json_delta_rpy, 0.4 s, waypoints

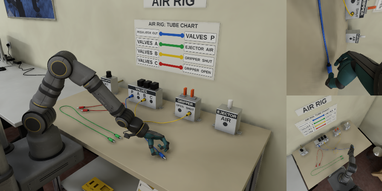R 330 -423 15, -24 -62 -75, 93 -36 0, 15, tips 14 20 90, 14 59 92, 5 37 63. Base. Camera -292 -836 602, 71 58 -40, 62 -78 -3

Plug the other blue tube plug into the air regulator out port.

{"arm": {"position": {"x": -0.5, "y": -1.1, "z": -12.9}, "rotation": {"roll": 0.5, "pitch": -0.4, "yaw": 0.1}, "thumb": {"thumb_x": 0.0, "thumb_y": -0.1, "thumb_z": 0.0}, "index": {"index_x": -0.2, "index_y": 0.7, "index_z": 0.1}, "middle": {"middle_x": 0.0, "middle_y": -0.1, "middle_z": 0.7}}, "base": {"forward": 0.0, "left": 0.6, "turn_left": 0.0}}
